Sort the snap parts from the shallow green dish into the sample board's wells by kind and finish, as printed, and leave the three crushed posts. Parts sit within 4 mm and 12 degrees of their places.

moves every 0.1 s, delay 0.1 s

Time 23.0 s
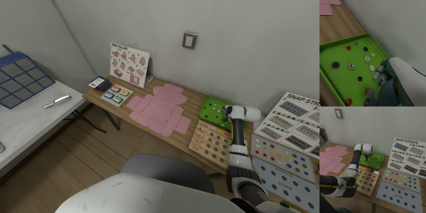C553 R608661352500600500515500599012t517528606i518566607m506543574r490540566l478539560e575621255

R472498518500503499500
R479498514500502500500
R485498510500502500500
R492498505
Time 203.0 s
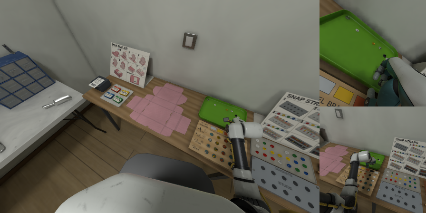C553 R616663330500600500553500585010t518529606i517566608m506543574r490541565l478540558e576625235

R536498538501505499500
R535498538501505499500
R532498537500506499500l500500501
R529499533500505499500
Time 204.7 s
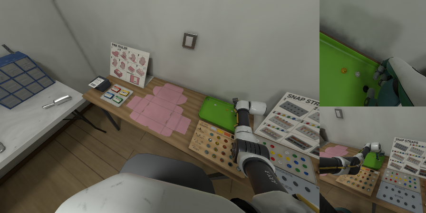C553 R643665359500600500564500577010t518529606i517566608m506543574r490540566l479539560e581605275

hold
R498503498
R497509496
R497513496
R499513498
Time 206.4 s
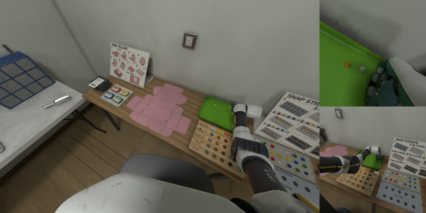C553 R643672358500600500564500577003t518533607i518559608m506543574r490540566l479539560e580605277

Rt501503497i501497497m500500497r500500497
Rt501505498i501495498m500500497l501500497
Rm500500497r500500497
Rt500504498m500500497r500500497l501501497
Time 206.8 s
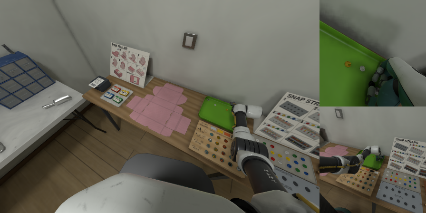C553 R643672358500600500564500577003t518533606i519559607m506543572r490540563l479539557e580605277

Rm500500497
Rm500500497r500500497l500500498
R498497499m500500497r500500497l500500498
R498489499
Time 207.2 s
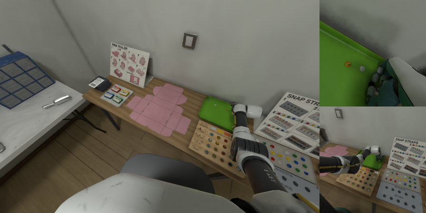C553 R643672358500600500564500577003t518533606i518559608m507543568r490540560l479540555e580605277

R498481498m500500497r500501497l500501498
R495476490
R489477480500499500500
R482482468m500501498r499501499l500501498
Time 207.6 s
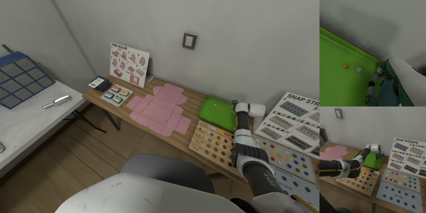C553 R642666355501600500564500577003t518533606i518559608m507543565r490541557l478541552e580608272

R477490459500498501500
R473497452500498501500
R471499451500497501500m500501499r500502499
R470499450
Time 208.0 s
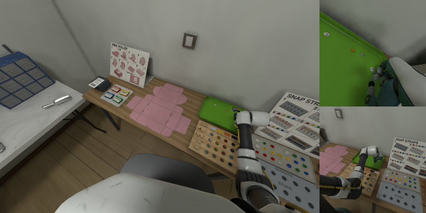C553 R633662339501600501562499578004t518533606i518559608m507544563r490542556l478542551e581619251

R472499450500498500500
R472499449500498500500
R471499449499498501500
R471499450499498501500
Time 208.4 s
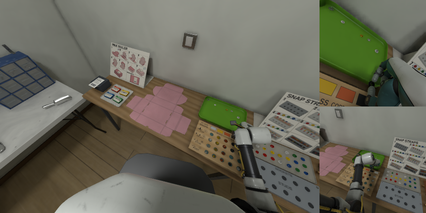C553 R621662318501600501560499580004t518533606i518559608m507545562r490543556l478542550e582622225

R472500451500498501500
R472500451500498501500
R473500452499498500500
R476501458499498500500
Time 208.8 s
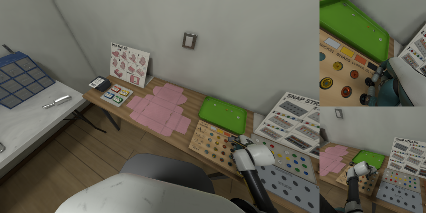C553 R610662298500600501558499582004t518533606i518559608m507545562r490543556l478542550e585614200

R480505466
R486508477500499501500
R493511489
R497509498
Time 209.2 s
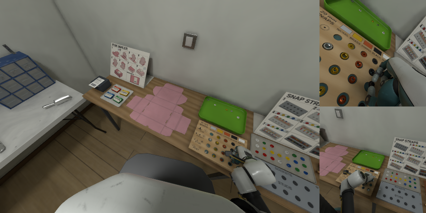C553 R603665285500600501556499583004t518533606i518559608m507545562r490543556l478542550e585606186

R499505501
hold
R499499501
hold
Rt499503499
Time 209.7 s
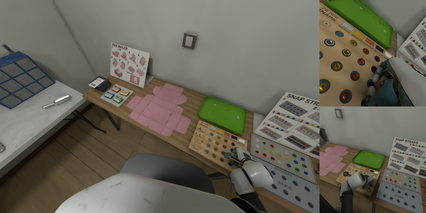C553 R603667285500600500556500583004t518533606i518559608m507545562r490543556l478542550e582607185

Rt500501499i500498499
R500500502t500499500i500501500
Rt501496501i500504500
R499498502t500495501i500505500
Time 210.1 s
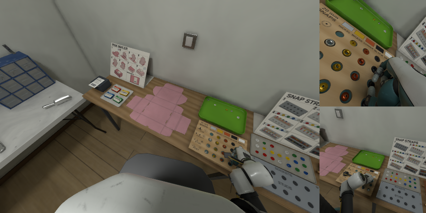C553 R603667285500600500556500583004t518533606i518559608m507545562r490543556l478542550e582607185

R500491504t500497500i499505500m500499504r500499502l500499501
R504485508m500499506r500498506l501498505
R512487521500499500500t499500499r500498504l500498504
R520492535500498500500m500500506r500497504l501499506
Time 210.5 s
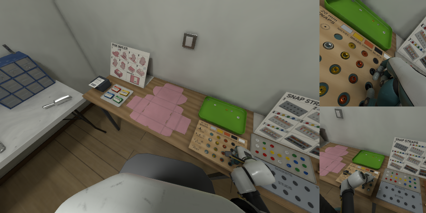C553 R604664286500600501556500583011t518528607i518565608m507544566r490542558l478541552e585606186

R527496545m500500506r500498504
R529497549500498499500l501499504
R528498549500498499500l500500502
R529498550500498500500m500500501r500500502
